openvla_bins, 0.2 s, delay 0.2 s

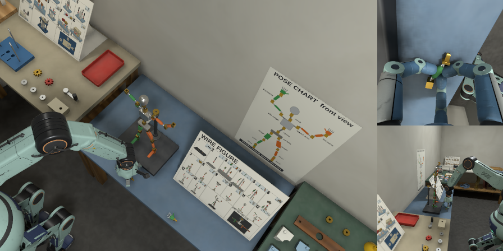R -265 222 1578, -10 44 89, -81 49 -33, 8, tips 0 -15 132, 8 8 130, -7 7 130. Base. Camera 2192, 9 -44 -89

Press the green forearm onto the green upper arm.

128 127 127 128 128 128 0 128 129 127 128 128 128 128 128 128 128 128 128
